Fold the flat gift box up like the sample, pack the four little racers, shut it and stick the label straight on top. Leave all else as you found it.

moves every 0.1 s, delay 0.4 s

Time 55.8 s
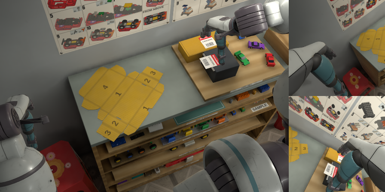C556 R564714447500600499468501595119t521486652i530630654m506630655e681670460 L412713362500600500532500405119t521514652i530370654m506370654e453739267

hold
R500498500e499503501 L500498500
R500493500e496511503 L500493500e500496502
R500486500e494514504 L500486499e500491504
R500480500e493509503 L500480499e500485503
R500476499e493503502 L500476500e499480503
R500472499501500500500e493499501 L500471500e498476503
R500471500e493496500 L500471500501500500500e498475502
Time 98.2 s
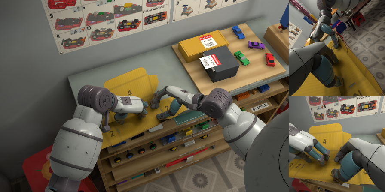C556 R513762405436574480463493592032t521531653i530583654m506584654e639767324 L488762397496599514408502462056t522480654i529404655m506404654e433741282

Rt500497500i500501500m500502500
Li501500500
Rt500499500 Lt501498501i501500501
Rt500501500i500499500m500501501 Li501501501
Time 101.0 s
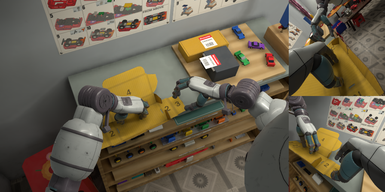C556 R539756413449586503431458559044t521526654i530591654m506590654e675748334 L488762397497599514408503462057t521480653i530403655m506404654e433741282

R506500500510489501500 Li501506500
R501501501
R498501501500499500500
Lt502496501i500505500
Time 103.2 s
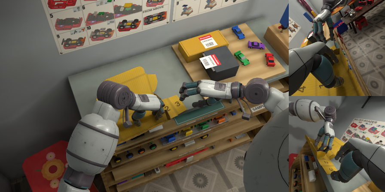C556 R545755413444582514420443519044t521526654i530591654m506590654e688734339 L505760395500600501411500454056t522480653i530404655m506404654e440745289

L499501498
L487500504502501501500
L475500507504502501500
L468500508506502502500
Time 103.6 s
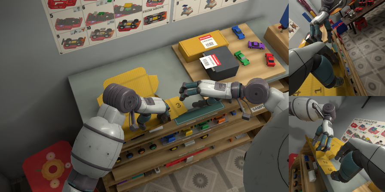C556 R545755412444582514420443519044t521526654i530591654m506590654e688734339 L509760391500600500412500453056t521480653i530404655m506404654e441746287

L466501508506502502500
L468500509506502502500
L470501509506502502500
L481505506
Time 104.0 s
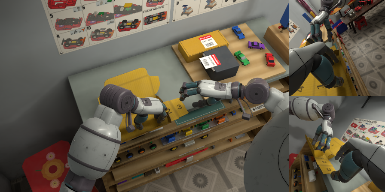C556 R545755413444582514420443520044t521526654i530591654m506590654e688734339 L503760392499600504411501455056t521480653i530404655m506404654e437744284

L492510502
L499511500
L501509500
hold
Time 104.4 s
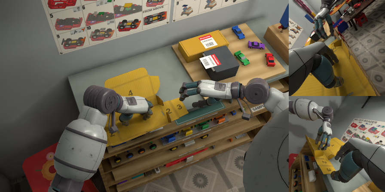C556 R545755412444582514420443519044t521526654i530591654m506590654e688734339 L491760395496599512410502457056t521480653i530404655m506404654e434742281

L500509500
R499501501
Li500498501
R499502500500499501500 Lt501500501
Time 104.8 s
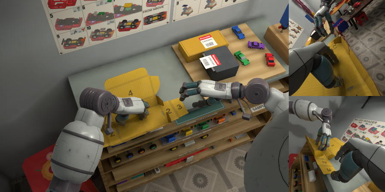C556 R545755412444582514420443519044t521526654i530591654m506590654e688734339 L489762396496599514410502457056t521481653i530405654m506404654e433742280

R501508499501496506500e491518483
R504515498502493513500e479536467
R505521497502491517500e470545460 L500508500
R506524497503490520500 Li501497500
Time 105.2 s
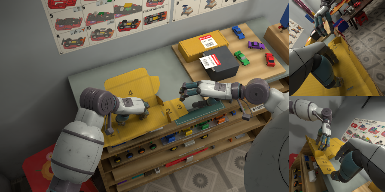C556 R545755412444582514420443519044t521526654i530591654m506590654e688734339 L489762396496599514410503457056t521481653i530405654m506404654e433742280

R502523497503489521500 Lt502500500
R491521494502491516500t500494501
R479514493501494509500t500486502 L500508501
R477506495500496504500t499480503
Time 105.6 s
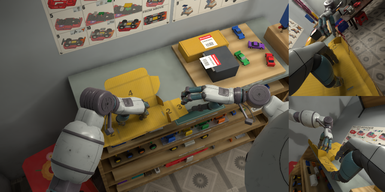C556 R547760410426567508434426508039t521531653i530591654m506590654e678751324 L489762396496599514410502457056t521480654i529405655m506404654e433742280

R483491499500497503500t500494501
R489478502500497501500t499500500e499495516
R489470505500494499500
R484467508501488495500t497505499
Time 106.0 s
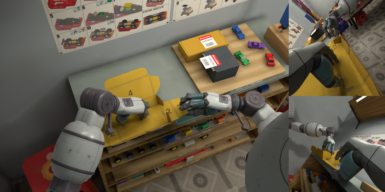C556 R541764407416554502446416501046t522524653i530591654m506590654e664760320 L489762396496599514410502457056t521480653i530404654m506404654e433742280

R476469507501483491500t494507499 Lt502501500i500497501
R471473504502481488500t497505499
R469478499503483487500t498504499
R466483495503485486500t499503500
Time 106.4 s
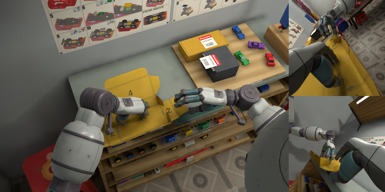C556 R536754407417555494445417495048t522522654i530591654m506590654e663756330 L489762396496599514410502457056t521480653i530404654m506404654e433742280

R469487493503487487500e479476544
R481493496502492492500t500501500
R498499501502498497500t501501500 Li500496500
R516502507502500499500
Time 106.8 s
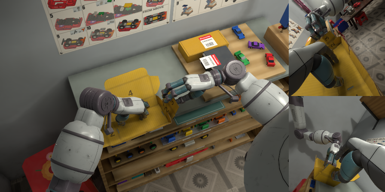C556 R523745406432569477434428477043t520527653i530591654m506590654e655746354 L489762396496599514410503457056t521480653i530404655m506404654e433742280

R527501512503500499500t501500500
R531503515504500499500t501499500
R531504515504500499500t501498500
R531503515504500498500e520490499 Lt501501501
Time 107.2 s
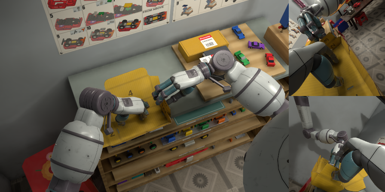C556 R521743406439575475431434470042t520528653i530591654m506590654e653741361 L489762396496599514410502457056t521480653i530404654m506404654e433742280

R527502513503500498500e517490500 Li500496501
R516501508e510494500
hold
hold
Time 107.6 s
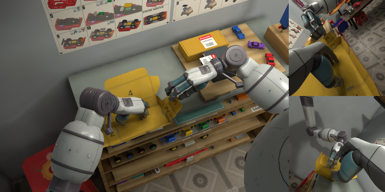C556 R533744411440577480430437467044t521526653i530591654m506590654e659739360 L489762396496599514410502457056t521480653i530404654m506404654e433742280

Lt502502500
R497500500501500499500t500497500i500502500m500503500 L500505500t502505499i500494500m500498500
R491497498502500496500t500494500i500506500m500506500 L500494499t502509499i500489500m500495500
R483493495504501492500i500505500 L500482498t501513500i500484500m500492501
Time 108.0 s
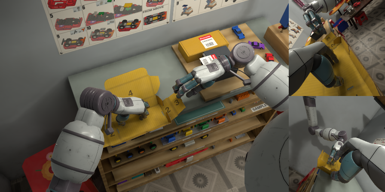C556 R539744414441578481429438466044t521526653i530591654m506590654e664737360 L489762396496599514410502457055t521480654i530404655m506404654e433742280

R475492491506501489500 L499471497t499511500m500490500
R471495489507501487500 L496473495499497498500t499509500i500493499m500489500e497496502
R469501489508501487500 L489484493497487491500t499508500i500495500m500489500
R469506490508501488500 L482496491494479484500t499509500i500493500m500489500
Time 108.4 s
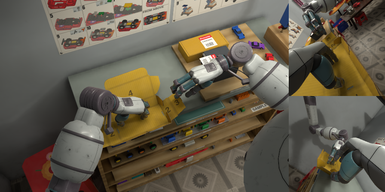C556 R535743413445582484426443464054t521521653i530595655m506595654e663735362 L489759396496599513410502457071t523488653i530394655m506399654e432741281

R469510489507501488500 L478501489493475481500t499511500i500491500m500489500
R471513490506501489500 L476501489493474481500t500509500i500492500m500489500
R473515490506501490500 L477500488493474481500t500510499i500491500m500489500
R473515490506501490500 L477500488493474482500t500507499m500492500
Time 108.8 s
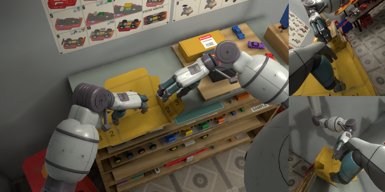C556 R524744409461592494417462460056t521520653i530596655m506596654e656730370 L485751393506599509418510443095t522499653i530384655m506385655e431741276

R473515490505501490500 L478501487493474482500i500495499e512513461
R475514490505501491500 L477501486493474482500
R478513491505500492500 L478502486493474481500
R481510493504500493500 L480502486494474482500
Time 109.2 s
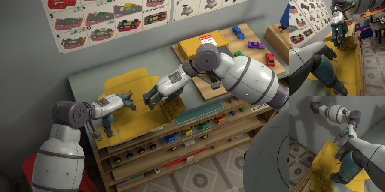C556 R513750405476597503411479458056t521520653i530596655m506596654e646729375 L477750388530595506450521416119t521512652i530373654m506371655e433745260

R484508495504501494500e482495508 L481503487494474482500
R488508496503501495500 L482505488493474482500
R494513498 L483507489493474481500e531517473
R498518499 L485511490493474481500e536519476
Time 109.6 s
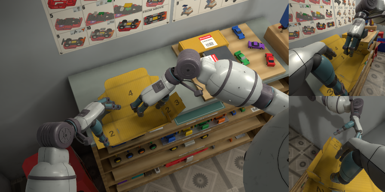C556 R505755402487599509410492458056t521520653i530596655m506596654e638728378 L469750383550586511485521403119t521513652i530370653m506370655e438749248

R500520500 L487515493493474482500e539520481
R500517500 L490515496494478485500e536517487
R500511500 L495510498496487491500
L498505500
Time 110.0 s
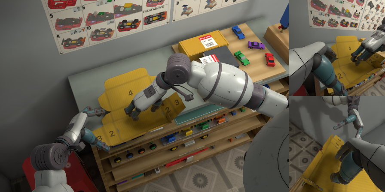C556 R501761401493599512409499459056t521520653i530596655m506596654e632728380 L461752378566570528532508405119t521513652i530370653m506370655e453757233

hold
Rt501500501
Rt502501501i501502501
L500500501
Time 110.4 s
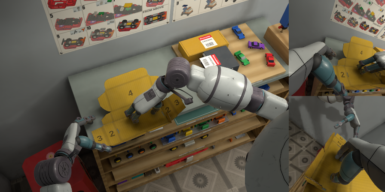C556 R501763400492599512409498459056t520519653i529595654m506596654e632729379 L459755377569561538551496414119t521513652i530370653m506370655e463762229

hold
hold
hold
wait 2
Rt502501500i501503500
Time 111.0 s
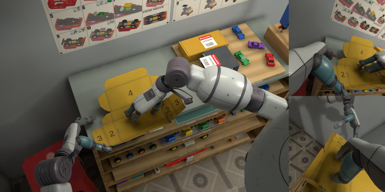C556 R500763401493599512409498459056t521520654i530595655m506596654e632729379 L459756377569562538551497414119t521513652i530370653m506370655e462762229

hold
hold
hold
hold
Rt502500500
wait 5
Ri501503501
hold
hold
hold
hold
Lt500501500i500498500
Ri500504500 Lt501509497i500490496m500494497
Lt498518491i500480487m500489493
